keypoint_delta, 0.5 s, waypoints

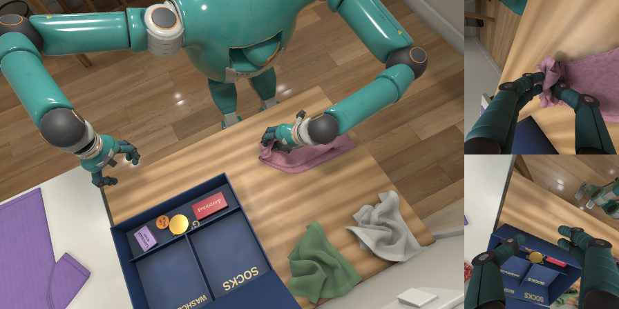R -349 662 244, 1 100 1, 57 -1 82, 52, tips 0 -35 145, 12 34 147, -12 34 147. L 39 806 372, -51 82 26, 73 57 -38, 5, tips 0 18 145, 12 -3 147, -12 -4 147. Base. Camera 852, -9 92 38, 100 9 0

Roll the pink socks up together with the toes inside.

R500500500t500500500i500500500m500500500 L535527482455462524467459518t500490496i500510495m500510495
